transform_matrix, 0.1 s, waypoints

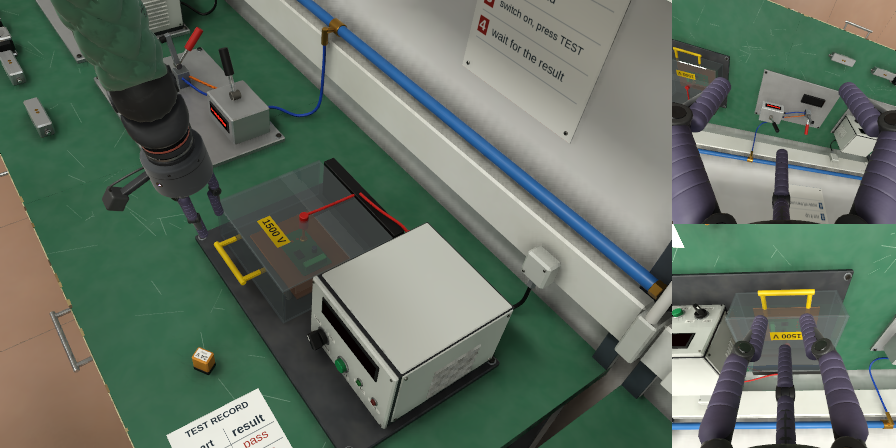R 428 -419 197, 13 -14 -98, 25 96 -10, 36. L 573 -77 528, 0 0 -100, 0 100 0, 102. Camera -152 -700 861, 67 10 -73, 19 -98 5
right matrix: -0.958 0.253 0.135 0.428 0.235 0.962 -0.137 -0.419 -0.164 -0.099 -0.981 0.197; gripper: 0.036
left matrix: -1.000 0.000 -0.001 0.573 0.000 1.000 0.002 -0.077 0.001 0.002 -1.000 0.528; gripper: 0.102

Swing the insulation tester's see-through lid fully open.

right matrix: -0.956 0.256 0.141 0.442 0.236 0.961 -0.144 -0.428 -0.173 -0.104 -0.979 0.126
left matrix: -1.000 0.000 -0.001 0.573 0.000 1.000 0.001 -0.078 0.001 0.001 -1.000 0.528
